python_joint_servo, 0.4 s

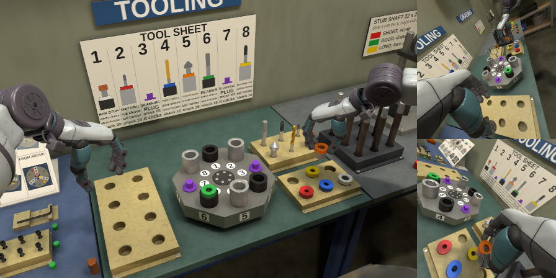R joints 101 67 -81 110 70 -50 18, 725 -286 144, 1 -1 -100, 87 49 0, 32, tips 22 32 153, 34 84 154, 9 85 154. L joints 109 67 -78 99 105 -61 -31, 727 332 248, 0 1 -100, -53 85 0, 56, tips 21 -20 153, 34 -96 155, 9 -96 155. Torso joints 426. Base. Camera 64 318 766, 77 -29 -57, -37 -93 -4
right.servo_j([1.760, 1.161, -1.418, 1.921, 1.215, -0.871, 0.321])
right.gripper.move(0.032)
right.move_thumb(0.022, 0.032, 0.153)
right.move_index(0.034, 0.084, 0.154)
right.move_middle(0.009, 0.085, 0.154)
left.servo_j([1.905, 1.177, -1.361, 1.734, 1.828, -1.071, -0.539])
left.gripper.move(0.056)
left.move_thumb(0.021, -0.020, 0.153)
left.move_index(0.034, -0.096, 0.155)
left.move_middle(0.009, -0.096, 0.155)
torso.move(0.426)
base.move(0.000, 0.000, 0.000)

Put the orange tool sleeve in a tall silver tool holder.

right.servo_j([1.803, 1.035, -1.433, 2.010, 1.083, -0.980, 0.556])
right.gripper.move(0.018)
right.move_thumb(0.024, 0.053, 0.147)
right.move_index(0.033, 0.076, 0.152)
right.move_middle(0.009, 0.074, 0.150)
left.servo_j([1.904, 1.178, -1.361, 1.735, 1.829, -1.071, -0.539])
left.move_middle(0.009, -0.097, 0.155)
